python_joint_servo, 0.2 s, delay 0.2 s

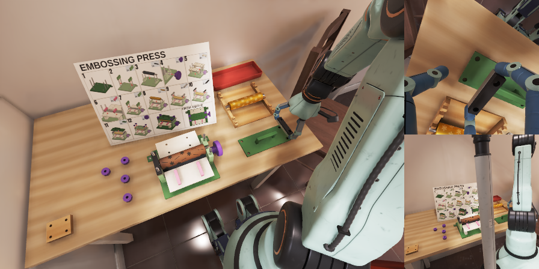R joints 42 15 124 15 36 -144, 266 -253 65, 0 4 -100, 2 100 4, 79, tips 0 -46 146, 44 20 147, -43 21 147. Torso joints 189. Base. Head -22 60. Camera 39 185 642, 46 -19 -87, -37 -93 0
arm.servo_j([0.742, 0.263, 2.158, 0.268, 0.630, -2.510])
arm.gripper.move(0.079)
arm.move_thumb(0.000, -0.046, 0.146)
arm.move_index(0.044, 0.020, 0.147)
arm.move_middle(-0.043, 0.021, 0.147)
torso.move(0.189)
base.move(0.000, 0.000, 0.000)
head.move(-0.383, 1.048)

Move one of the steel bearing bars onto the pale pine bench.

arm.servo_j([0.739, 0.371, 2.159, 0.308, 0.519, -2.558])
arm.gripper.move(0.064)
arm.move_index(0.032, 0.018, 0.145)
arm.move_middle(-0.031, 0.019, 0.145)
head.move(-0.382, 1.046)
